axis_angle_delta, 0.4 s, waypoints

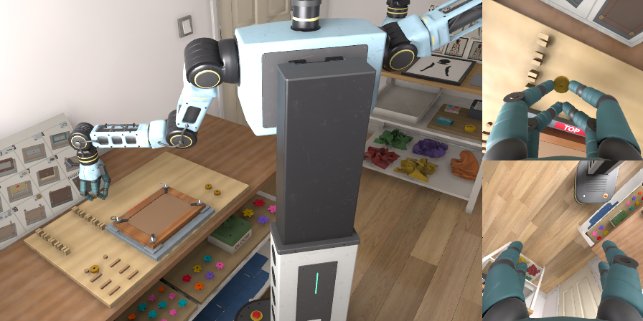R 341 -369 425, 0 0 -100, 0 100 0, 112, tips 19 -66 131, 19 66 131, -19 66 131, -19 -66 131. L 253 616 81, 1 1 -100, 92 -39 0, 17, tips 19 15 130, 19 -19 131, -19 -5 130, -19 5 130. Base. Camera -881 272 904, 83 -10 -55, -14 -99 -4

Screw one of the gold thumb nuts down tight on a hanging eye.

right position: 0.0 0.0 0.0; rotation: 0.85 -0.52 0.05 0.1; thumb: 0.0 0.0 0.0; index: 0.0 0.0 0.0; middle: 0.0 0.0 0.0; ring: 0.0 0.0 0.0
left position: -7.0 -6.4 2.1; rotation: -0.02 0.00 1.00 31.8; gripper: 0.3; thumb: 0.0 -1.5 -0.6; index: 0.0 2.7 -1.3; middle: 0.0 2.1 -1.3; ring: 0.0 -2.1 -1.3
base: 0.0 0.0 0.0
